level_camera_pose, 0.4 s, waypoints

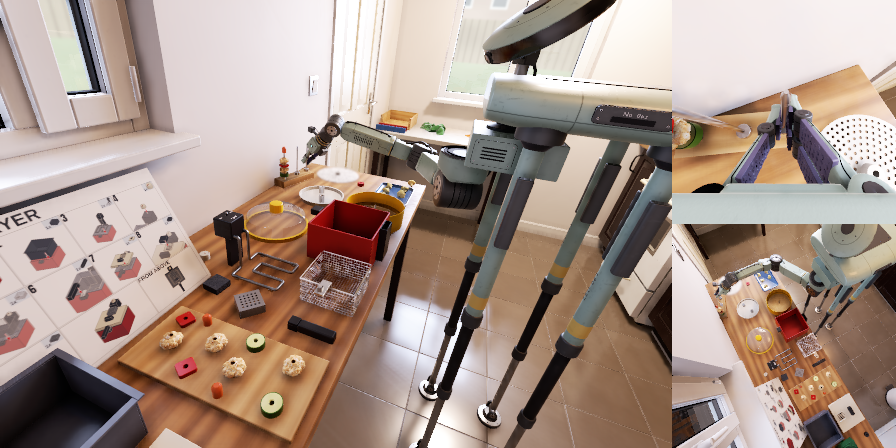R -105 463 1435, -48 74 46, 69 0 72, 4. Base. Camera 546, 3 48 88, 100 -7 0
R474616609452574546569500572004 B500500500

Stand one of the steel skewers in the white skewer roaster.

R472616618452574547569500572000
